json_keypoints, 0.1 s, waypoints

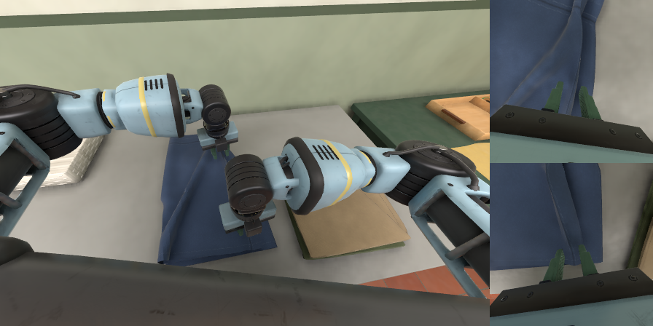R 326 10 40, -5 -2 -100, 39 -92 -1, 28. L 565 122 49, 13 6 -99, 43 -90 0, 31. Base. Head 5 52. Camera 198 6 477, 61 5 -79, 9 -100 0
{"right": {"points": [332.4, 12.5, 160.0, 316.6, 32.7, 40.3, 335.4, -11.8, 40.0]}, "left": {"points": [549.5, 115.5, 168.1, 575.7, 99.2, 49.4, 553.9, 145.5, 49.2]}, "base": [0.0, 0.0, 0.000], "head": [0.087, 0.908]}

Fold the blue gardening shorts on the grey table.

{"right": {"points": [332.2, 12.4, 151.3, 316.6, 32.7, 31.6, 335.4, -11.8, 31.4]}, "left": {"points": [549.8, 115.2, 157.7, 576.1, 98.8, 39.0, 554.3, 145.1, 38.8]}, "base": [0.1, -0.2, 0.000], "head": [0.074, 0.909]}
